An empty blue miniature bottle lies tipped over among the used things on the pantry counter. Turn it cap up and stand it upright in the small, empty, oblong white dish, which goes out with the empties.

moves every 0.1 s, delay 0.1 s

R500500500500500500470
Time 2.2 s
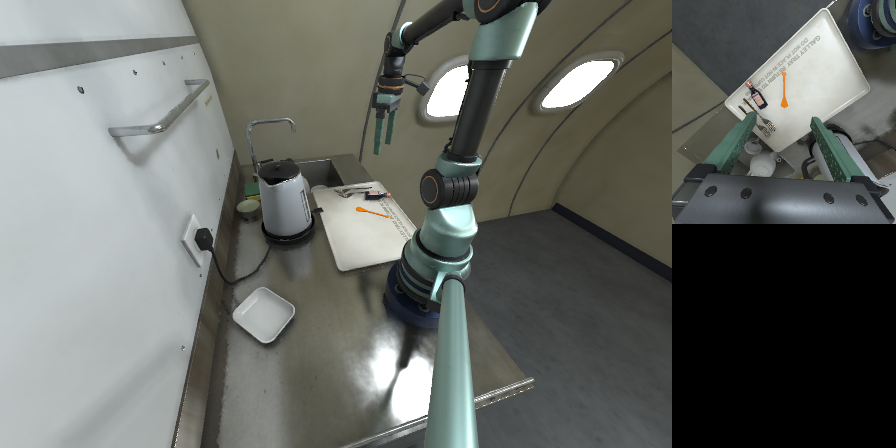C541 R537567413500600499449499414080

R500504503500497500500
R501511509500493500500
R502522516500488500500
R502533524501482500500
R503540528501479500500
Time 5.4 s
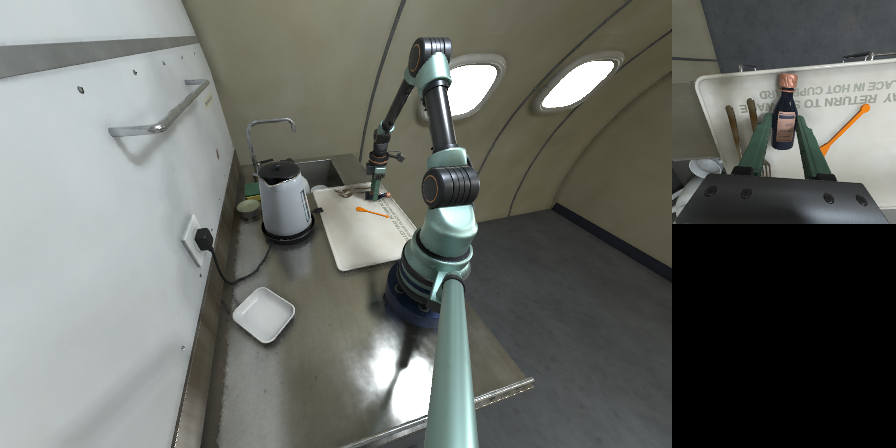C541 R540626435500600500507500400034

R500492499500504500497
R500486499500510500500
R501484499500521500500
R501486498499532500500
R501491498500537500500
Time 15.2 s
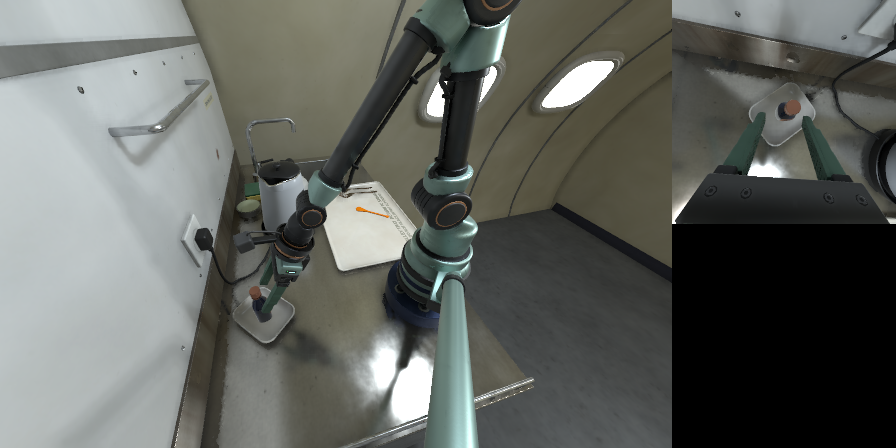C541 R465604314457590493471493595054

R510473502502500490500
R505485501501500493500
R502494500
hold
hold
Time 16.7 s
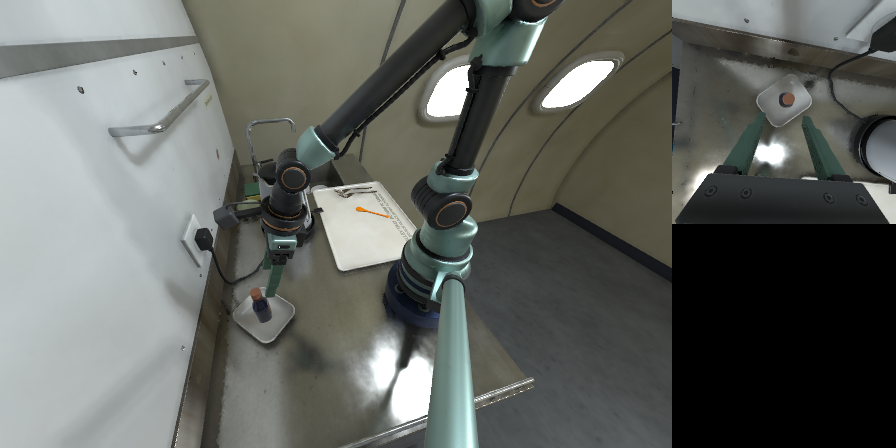C541 R468593315470595495470495595054

hold
hold
hold
hold
hold
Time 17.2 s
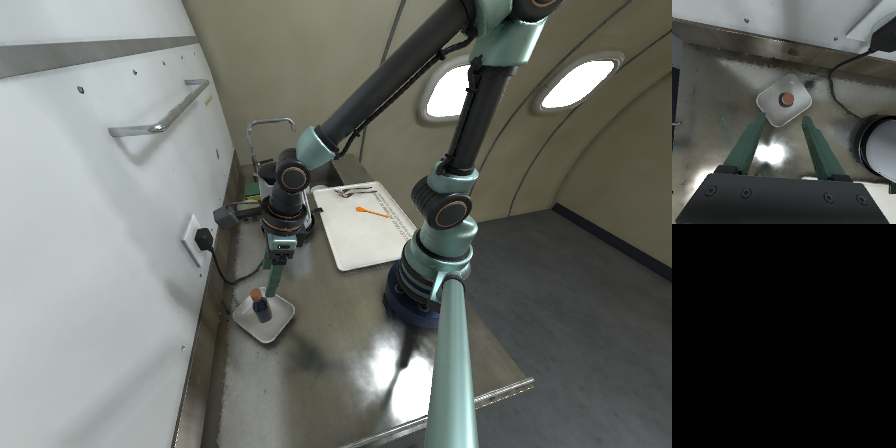C541 R468593315470595495470495595054

hold
hold
hold
hold
hold
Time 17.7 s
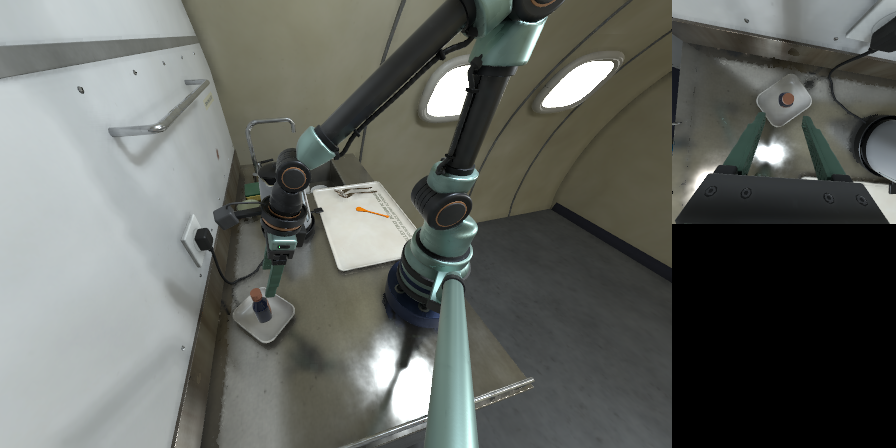C541 R468593315470595495470495595054

done
